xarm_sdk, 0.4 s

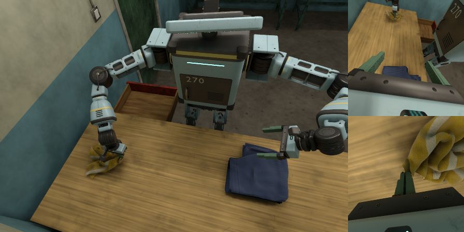R 455 -415 868, 0 0 -100, -2 -100 0, 3. L 386 284 1170, -12 -80 -59, -99 15 -1, 110. Base. Camera 825 108 1893, -55 -23 -80, -26 96 -10
right.set_servo_cartesian([455.5, -414.9, 867.8, -179.8, 0.3, -1.0])
right.set_gripper_position(20)
left.set_servo_cartesian([386.3, 284.5, 1170.2, -179.5, -53.9, -99.1])
left.set_gripper_position(847)
base.move(0.0, 0.0, 0.0)

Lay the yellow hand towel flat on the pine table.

right.set_servo_cartesian([454.0, -408.9, 881.6, -179.8, 0.4, -1.1])
right.set_gripper_position(24)
left.set_servo_cartesian([386.2, 284.4, 1169.8, -179.5, -53.9, -99.1])
base.move(0.0, -0.1, 0.0)
